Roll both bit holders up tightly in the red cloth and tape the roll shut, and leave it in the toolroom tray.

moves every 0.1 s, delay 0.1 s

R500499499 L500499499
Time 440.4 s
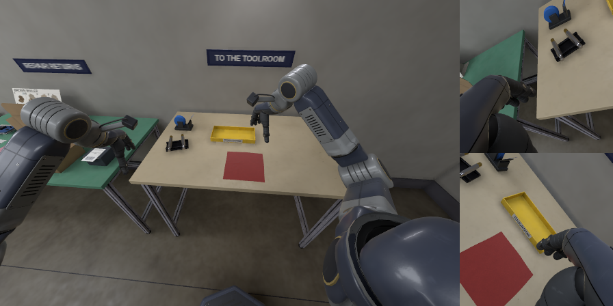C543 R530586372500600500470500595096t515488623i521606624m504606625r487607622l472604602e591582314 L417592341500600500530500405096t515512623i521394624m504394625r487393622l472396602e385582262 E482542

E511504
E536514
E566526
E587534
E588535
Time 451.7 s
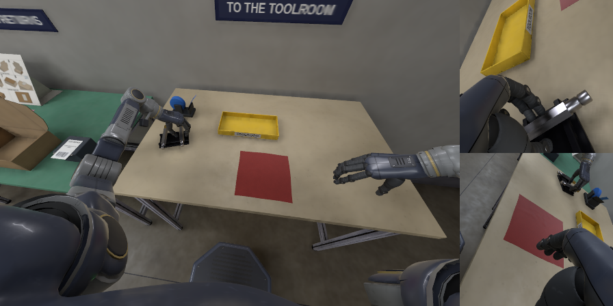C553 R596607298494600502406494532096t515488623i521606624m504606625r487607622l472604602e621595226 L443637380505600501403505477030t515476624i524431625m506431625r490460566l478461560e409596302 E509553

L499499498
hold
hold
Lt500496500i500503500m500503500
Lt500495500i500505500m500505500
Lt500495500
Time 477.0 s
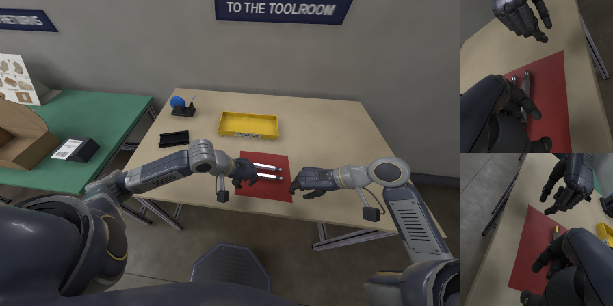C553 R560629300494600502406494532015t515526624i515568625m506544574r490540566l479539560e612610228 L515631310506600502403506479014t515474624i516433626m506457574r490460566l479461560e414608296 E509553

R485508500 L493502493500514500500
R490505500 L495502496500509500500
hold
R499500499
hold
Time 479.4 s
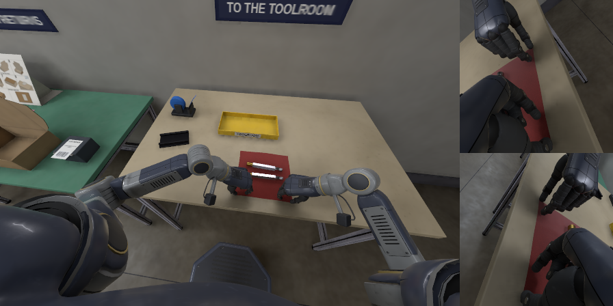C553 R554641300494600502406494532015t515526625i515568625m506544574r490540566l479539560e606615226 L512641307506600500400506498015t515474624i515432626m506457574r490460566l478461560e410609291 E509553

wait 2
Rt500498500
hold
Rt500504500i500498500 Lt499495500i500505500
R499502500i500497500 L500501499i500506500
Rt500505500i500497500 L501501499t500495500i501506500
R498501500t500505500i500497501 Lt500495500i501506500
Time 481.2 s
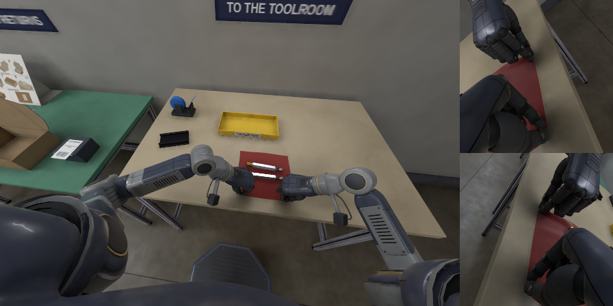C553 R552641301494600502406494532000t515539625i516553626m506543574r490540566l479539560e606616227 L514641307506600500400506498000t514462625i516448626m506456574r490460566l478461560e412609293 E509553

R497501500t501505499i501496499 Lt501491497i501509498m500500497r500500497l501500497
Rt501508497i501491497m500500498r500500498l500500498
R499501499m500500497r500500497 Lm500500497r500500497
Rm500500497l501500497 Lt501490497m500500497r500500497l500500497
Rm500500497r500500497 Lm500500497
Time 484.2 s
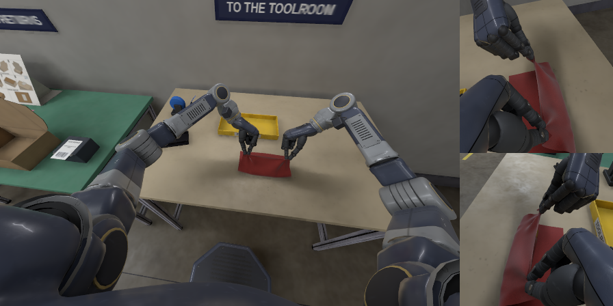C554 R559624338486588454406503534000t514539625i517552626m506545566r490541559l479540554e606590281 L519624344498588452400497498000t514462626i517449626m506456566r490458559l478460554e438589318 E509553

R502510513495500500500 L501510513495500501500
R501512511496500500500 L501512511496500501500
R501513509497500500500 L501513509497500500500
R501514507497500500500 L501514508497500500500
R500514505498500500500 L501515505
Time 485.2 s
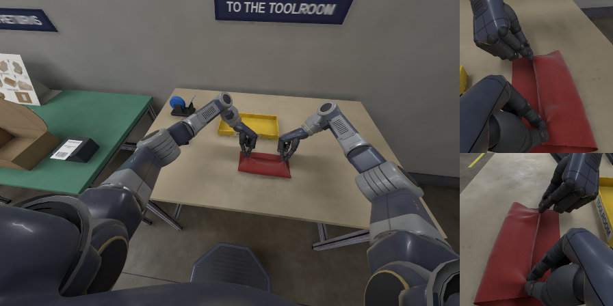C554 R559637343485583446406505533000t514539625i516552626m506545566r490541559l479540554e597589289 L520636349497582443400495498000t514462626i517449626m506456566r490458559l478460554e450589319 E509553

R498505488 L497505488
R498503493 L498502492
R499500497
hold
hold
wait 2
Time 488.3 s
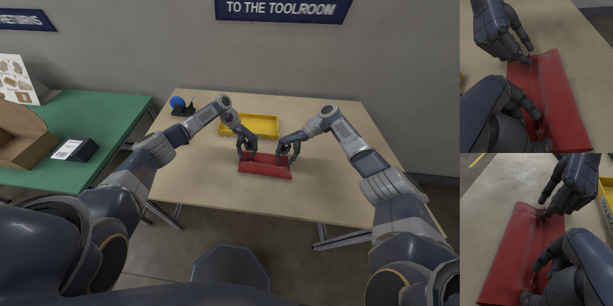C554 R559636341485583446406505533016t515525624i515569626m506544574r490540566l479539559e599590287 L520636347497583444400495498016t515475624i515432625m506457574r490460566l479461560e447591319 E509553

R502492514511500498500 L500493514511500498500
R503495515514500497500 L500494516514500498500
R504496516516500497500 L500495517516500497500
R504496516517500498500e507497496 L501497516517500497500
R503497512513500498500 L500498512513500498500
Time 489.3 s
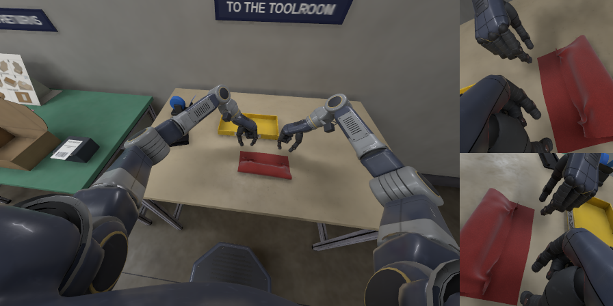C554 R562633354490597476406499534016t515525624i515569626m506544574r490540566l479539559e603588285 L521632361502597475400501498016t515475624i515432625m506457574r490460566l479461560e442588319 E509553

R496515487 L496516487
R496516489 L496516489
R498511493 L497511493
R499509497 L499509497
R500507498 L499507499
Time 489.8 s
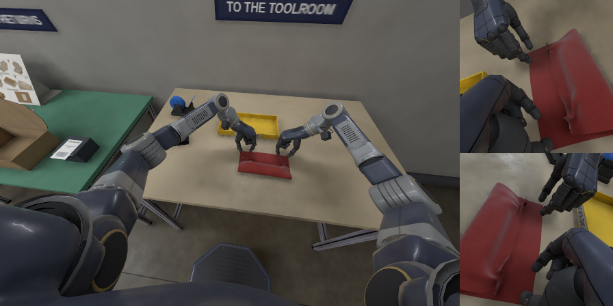C553 R561639351490597476406499534016t515525624i515569626m506544574r490540566l479539559e604592281 L520639357502597474400501498016t515475624i515432625m506457574r490460566l479461560e439592317 E509553

R500504499 L500504499
hold
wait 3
R499501499
hold
hold
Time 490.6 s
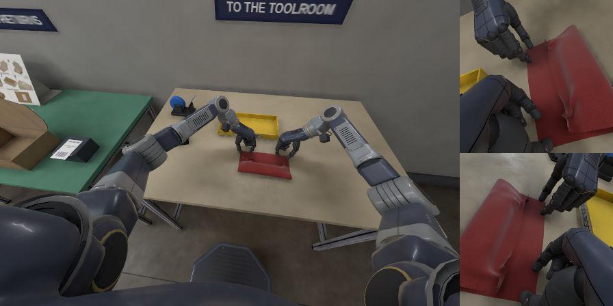C553 R561641351490597476406499534016t515525624i515569626m506544574r490540566l479539559e603593281 L520641357502597474400501498016t515475624i515432625m506457574r490460566l479461560e439593317 E509553

hold
Rt499504500i500495500 Lt500496500i500504500
R498501499i500494500 L501500498t500495500i500505500
Rt499505500i500494500 Lt500495500
R498501499t500505500i501493500 L501500499t499495500i500505500
R497501499t500505500i501493500 L501500499t499496500i500505500
Rt500505500i501493500 L501500499t499495500i500505500
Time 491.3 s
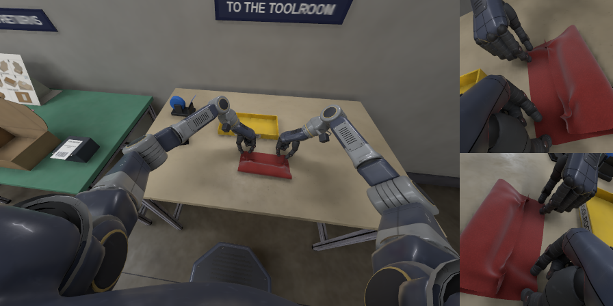C553 R561641351490597476406499534009t515529624i515562626m506544574r490540566l479539559e603593282 L520641357502597474400501498008t516470625i515437625m506457574r490460566l479461560e440593317 E509553

R497501499t499505500i500493500 L501500499t500495500i501505500
R497501499t499505500i500493499 L501500499t500495500i501505500
R497501499t499505500i501492499 L501500499t500495500i501505500
Rt499506500i501493498 L501500499t499495500i500505500
R497501499t500506500 L501500499t499494500i500505500
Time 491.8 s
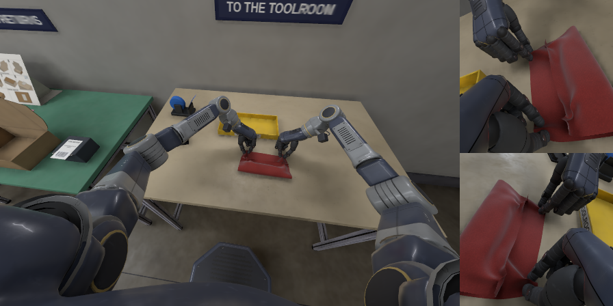C553 R560641351490597476406499534000t516535625i517552626m506544574r490540566l479539559e603593282 L521641357502597474400501498000t516463625i516445626m506457574r490460566l479461560e440593317 E509553

R497501499t499507499 L501500499t500494500i501506499
R497501499t500507498i501495499m500500499 L501501499t500493499i501507498
R497502499t500510496i501492497m500500497r500500497l500500498 L501501499t500492499
Rt500510497 L501501498t500493497m500500499r500500499
Rm500500497r500500497l500500497 Lt500491497i501507498m500500497r500500497l500500497
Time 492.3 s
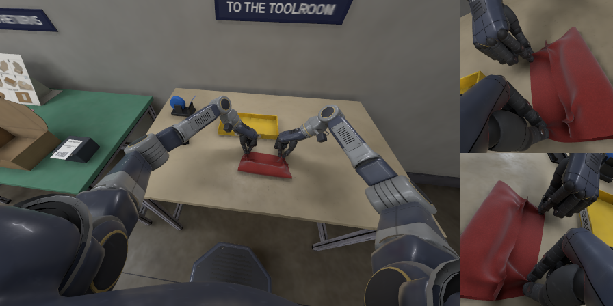C553 R559641351490597476406499534000t516536625i517551625m506544573r490540566l479539559e603593282 L522641357502597474400501498000t515459626i517450625m506457574r490460566l479461560e441593317 E509553

R499501499m500500497r500500497 L500501499t501489497i502509497
Rm500500497r500500497l501501498 Lt501489497m500500497r500500497
Rm500500497l501501498 Lm500500497r500500497l501500498
R499499499m500500497r500501498l500501498 L499497499m500500497l501499498
R500496498 L498491498m500500497r500499497l500499498
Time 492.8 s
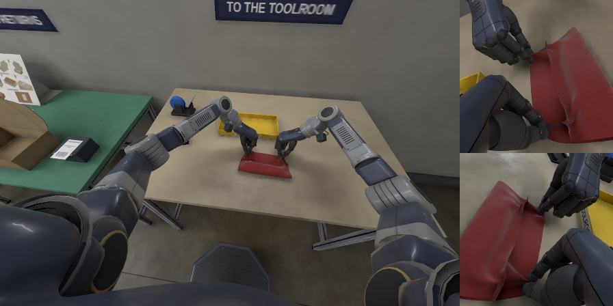C553 R559641351490597476406499534000t516536625i517551625m507544569r490540561l479540555e602593282 L522641357502597474400501498000t515459626i518450625m506456570r490460562l479461556e441593317 E509553

R500493497r500501499 L498489497t500490497i500508497l500499498
R500491497t500508498i501493498 Lt501491497i500507497r500499499l500500499
R500492498m500500501
Rr500500501l500500501 L499499499t501489497i501507498
R499499499 Lt501496499i500498501m500500501l500500501
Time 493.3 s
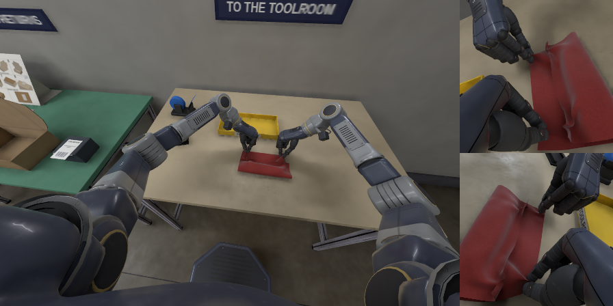C553 R559638350490597476406499534000t515537625i517551625m507544567r490541560l478540554e603593281 L522637356502597475400501498000t514461626i517451625m506456567r490459560l479460554e440592317 E509553

Lm500500503r500501503l500501503
Lt501494498i500502499m500500504r500501504l501501504
Lt501495498m500500504
Lt501494498i501505499m500500502
Rm500500501 Lt501493498i501506498m500500499l500500499
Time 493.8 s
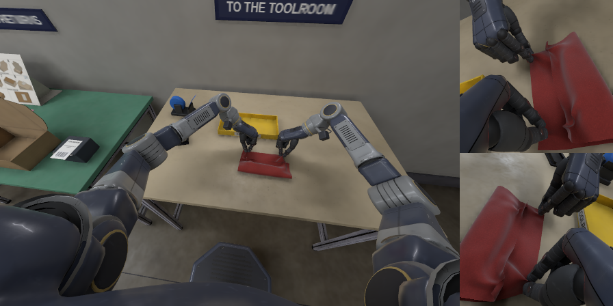C554 R559638350490597476406499534000t515536626i517551625m507544567r490541560l478540555e603593281 L522637356502597474400501498000t514459625i516448626m506457571r490460563l479461558e440592317 E509553

Lm500500498r500499498
Lm500500497l500500498
Lt501494498r500499498l500499498
hold
Lr500500499
Li501505499
Lt501495498
hold
Li501504499
L499499500t501498499i501501500
L499498501t500507500i499492501m500500503r500500502l500500502
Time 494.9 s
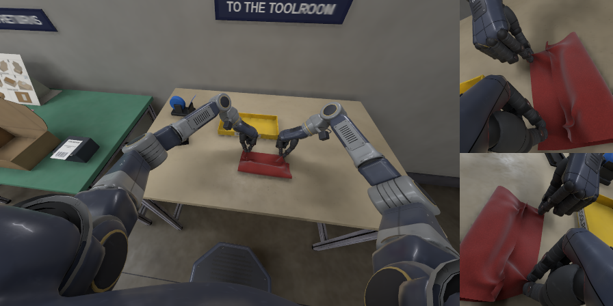C554 R559638350490597476406499534000t515536626i517551625m506544568r490541560l478540555e603593281 L522637356502597474400501498000t514459625i517448626m506457569r490459561l478460555e440592317 E509553

L499495502t500515499i498485500m500500505r499500503
L498493504t500516499i498487499m500500505
L498492506i499488499r500500502l500500502
L498491506t500505500r500500502
L498492505
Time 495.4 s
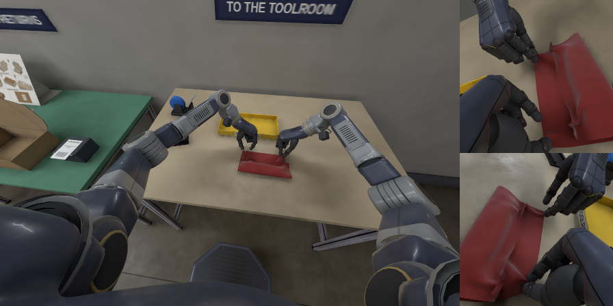C554 R559638350490597476406499534000t515536626i517551625m506544568r490541560l478540555e603593281 L521635358502597474400501498014t514475624i516435626m506457574r490459564l478460558e441590318 E509553

L499494504t500500501r500501501l501501501
L499496502t500499500r500501501
L499498501
hold
L499499499
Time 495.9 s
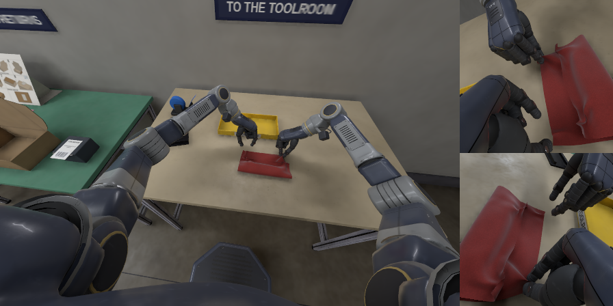C554 R559638350490597476406499534000t515536626i517551625m506544568r490541560l478540555e603593281 L521633361502597474400501498017t515475624i516431626m506457574r490460566l479461559e442588319 E509553

hold
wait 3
L504507492
L508515487e500506497
L506516488
L503512493
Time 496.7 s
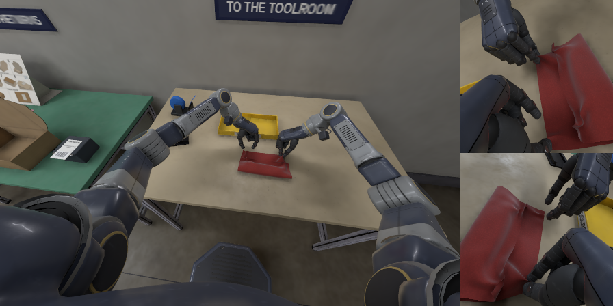C554 R559638350490597476406499534000t515536626i517551625m506544568r490541560l478540555e603593281 L523636358502597474400501498017t515475624i516431626m506457574r490460566l479461559e442590318 E509553

L501509496
L500507498
hold
L500501499
Lt500499501
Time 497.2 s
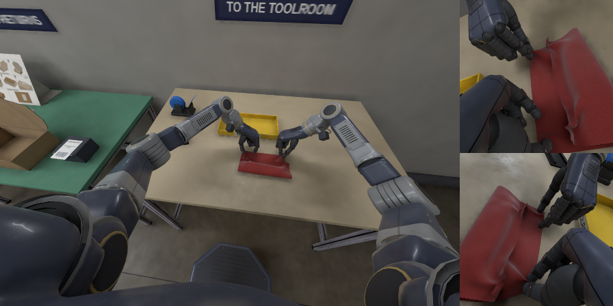C553 R559638350490597476406499534000t515536626i517551625m506544568r490541560l478540555e603593281 L524641357502597474400501498017t515475624i516431626m506457574r490460566l479461559e442592318 E509553

hold
Li499500499
Lt500494500i500507499
Lt500493500
L501502499i500505500
Lt500494499i500504500
L501502498t499494499i500504500
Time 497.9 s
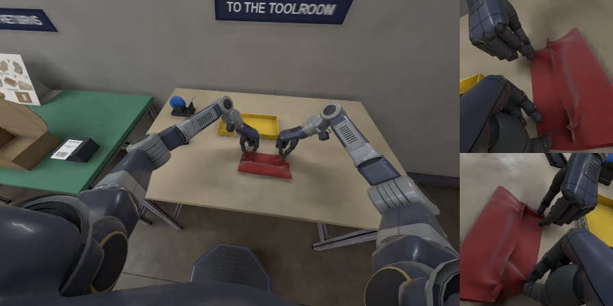C553 R559638350490597476406499534000t515536626i517551625m506544568r490541560l478540555e603593282 L524641357502597474400501498008t516470625i515437625m507457574r490460566l479461559e443592318 E509553

L502502498t499494499i500505500
Lt499496500i500505500
L501501498t499497500i500505500
L502501498t499497500i501505500
Lt499496500i501505500
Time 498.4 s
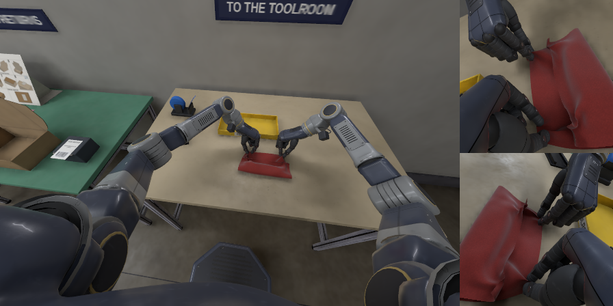C553 R559638350490597476406499534000t515537626i517551625m506544568r490541560l478540555e603593282 L525641357502597474400501498000t516464624i516443626m507457574r490460566l479461559e443592318 E509553

L501501498t499496500i501505499
L502501498t499496500i500506499
Lt499495500i500505499
L501502499t499494500
L501502499t500493500i501504499
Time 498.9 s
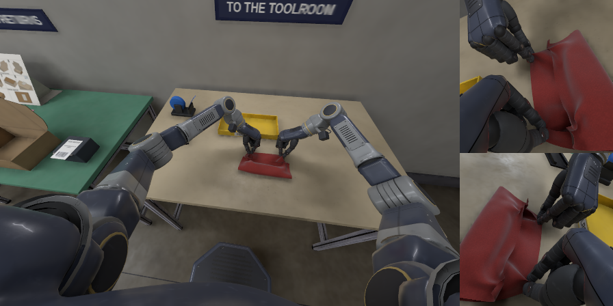C553 R559638350490597476406499534000t515537626i517551625m506544568r490541560l478540555e603593282 L526641357502597474400501498000t516460625i517449625m506457574r490460566l479461559e444592318 E509553

Li500502500
Lt500491497i501507498m500500499r500500499l500500499
Lt500488496i502510497m500500497r500500497l500500497
hold
L499502498m500500497r500500497
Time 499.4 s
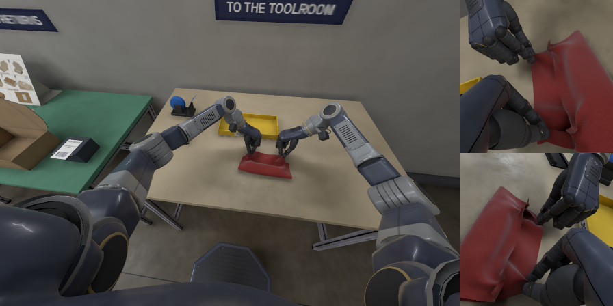C553 R559638350490597476406499534000t515537626i517551625m506544568r490541560l478540555e603593282 L526641357502597474400501498000t516459626i517450625m506457573r490460565l479461558e444592318 E509553

L499499498t500489497m500500497r500500497l501499498
L498496498m500500497l501499498
L498492497t500490497i500508497m500500497r500499498
L498490497t500489497i500507498
hold
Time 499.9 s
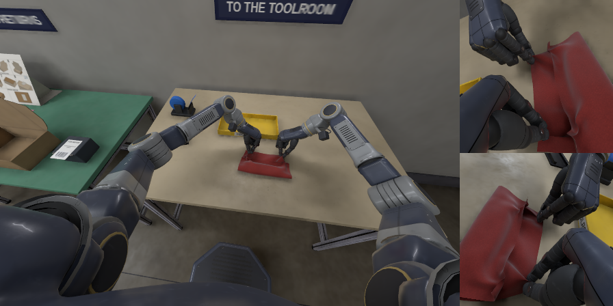C554 R559638350490597476406499534000t515537626i517551625m506544568r490541560l478540555e603593281 L526639356502597474400501498000t515460626i518451625m507456568r490460561l479460555e443592318 E509553

L499497499
Lt501489497i502509497
Lt501489497
Lt501498499i500501500m500500503r500500502l500501502
Lm500500504r500500503l500501503
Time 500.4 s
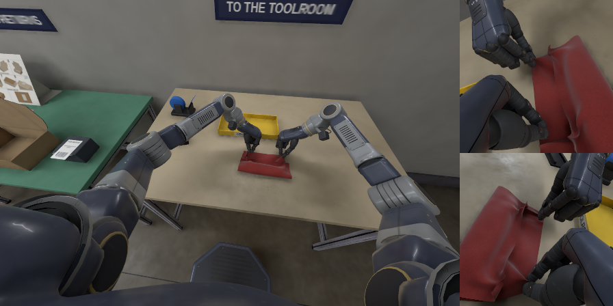C554 R559638350490597476406499534000t515537626i517551625m506544568r490541560l478540555e603593281 L526638356502597474400501498000t515459626i518449626m507456567r490459560l479460555e443591318 E509553

Lt500498498i499500500m500500505r500500504l500501503
Lt500495498i500502499l500500502
Lt500494498i500503499
Lt501493498i501505498m500500499r500500499
Lm500500498r500500498l500500498
Lm500500497r500500497
Lm500500497l501499498
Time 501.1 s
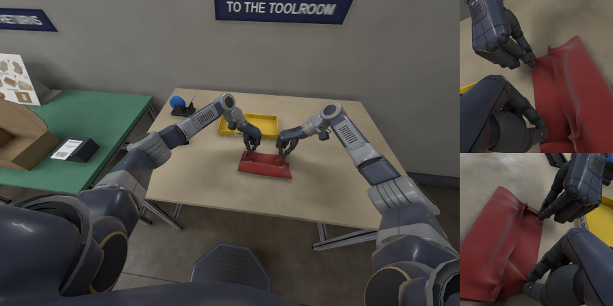C554 R559638350490597476406499534000t515537626i517551625m506544568r490541560l478540555e603593281 L526638356502597474400501498000t515459625i517448626m507457572r490459564l478461558e443591318 E509553

hold
Lr500499499l500499499
Lt501495498l500500499
hold
Li501504499
Lt500495498
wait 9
Li501503499
Lt501496498
Lt500496498
hold
hold
hold
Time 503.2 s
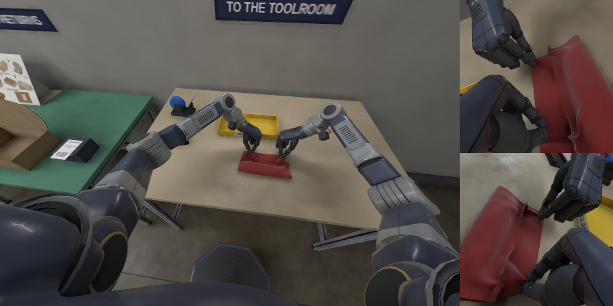C554 R559638350490597476406499534000t515537626i517551625m506544568r490541560l478540555e603593281 L526638356502597474400501498000t515459624i518448626m507457569r490459561l479460555e443591318 E509553

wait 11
L497499499t500497499i500501499
L495498500t500504500i500495501m500500502r500500502l500500502
L494498501t500512500i499487501m500500505r500502503
L494498501t500514500i499486500m500500505r500501505
L494500500t500510500i498490499r500501503l500500502
L495501499t500504500i498496499
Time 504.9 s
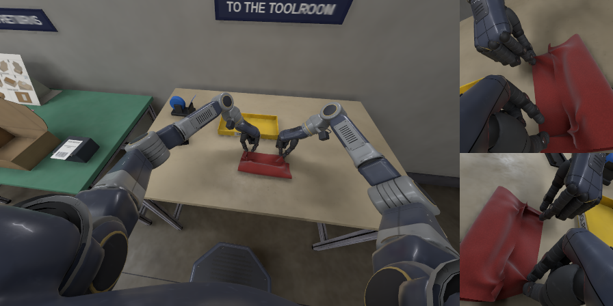C554 R559638350490597476406499534000t515537626i517551625m506544568r490541560l478540555e603593281 L524637357502597474400501498007t515469624i517438626m507457573r490460564l478460557e442591318 E509553

L497502499i498500500
L498502499t500499500
L499504499l500501501
L499506499
L499506499
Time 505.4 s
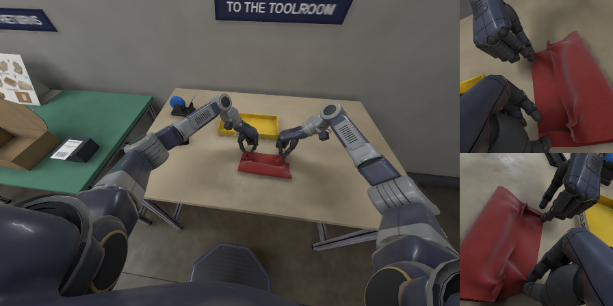C554 R559638350490597476406499534000t515537626i517551625m506544568r490541560l478540555e603593281 L522639357502597474400501498012t515472624i515434626m507457574r490460566l478460559e441592317 E509553

L499506499l501500501
hold
Lt500499501
Lt500499500i500504499l500500499
Lt501496499i501507498m500500497r500499498l500500497
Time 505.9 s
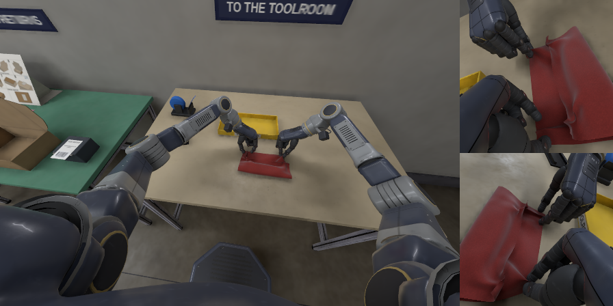C553 R559638350490597476406499534000t515537626i517551625m506544568r490541560l478540555e603593281 L522641357502597474400501498011t515471624i515435626m507457574r490460566l479461560e441593317 E509553

Lt501495499r500500497
Li501505499m500500497
L500500498m500500497r500500497l500500498
Lm500500497r500500497l500499498
L500500499t500499500i500501500m500500497l500499498
